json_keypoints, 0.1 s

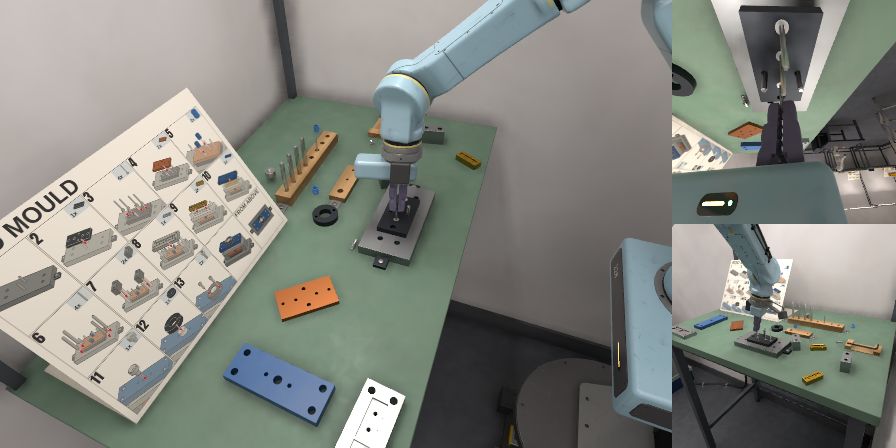R 584 56 71, -6 25 -97, -97 -26 0, 3. Camera 440 576 570, 33 -62 -71, -91 -41 -6
{"arm": {"points": [591.8, 26.4, 186.8, 595.0, 59.1, 70.8, 573.0, 53.1, 70.7]}}

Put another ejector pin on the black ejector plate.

{"arm": {"points": [591.9, 26.2, 186.7, 593.7, 58.7, 70.7, 574.4, 53.5, 70.7]}}
